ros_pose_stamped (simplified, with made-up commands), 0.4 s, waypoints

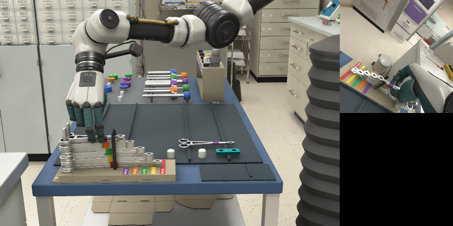R 594 -442 96, -1 0 -100, 81 58 0, 8, tips 16 34 125, 24 56 125, 7 57 125, -10 43 56, -22 42 50. Base. Camera 1216 197 426, -77 -55 -31, -58 82 -1
pose: {position: {x: 0.5939, y: -0.4420, z: 0.0955}, orientation: {x: -0.457, y: -0.890, z: 0.000, w: 0.005}}
gripper: {position: 0.0077}
thumb: {thumb_x: 0.0158, thumb_y: 0.0337, thumb_z: 0.1246}
index: {index_x: 0.0242, index_y: 0.0556, index_z: 0.1254}
middle: {middle_x: 0.0066, middle_y: 0.0572, middle_z: 0.1253}
ring: {ring_x: -0.0100, ring_y: 0.0432, ring_z: 0.0556}
little: {little_x: -0.0221, little_y: 0.0419, little_z: 0.0504}
base: {forward: 0.0000, left: 0.0000, turn_left: 0.000}

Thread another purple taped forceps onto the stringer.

pose: {position: {x: 0.5929, y: -0.4416, z: 0.1053}, orientation: {x: -0.457, y: -0.890, z: 0.000, w: 0.004}}
gripper: {position: 0.0250}
thumb: {thumb_x: 0.0158, thumb_y: 0.0261, thumb_z: 0.1246}
index: {index_x: 0.0247, index_y: 0.0664, index_z: 0.1253}
middle: {middle_x: 0.0066, middle_y: 0.0665, middle_z: 0.1253}
ring: {ring_x: -0.0100, ring_y: 0.0406, ring_z: 0.0603}
little: {little_x: -0.0216, little_y: 0.0403, little_z: 0.0550}
base: {forward: -0.0003, left: -0.0004, turn_left: 0.000}
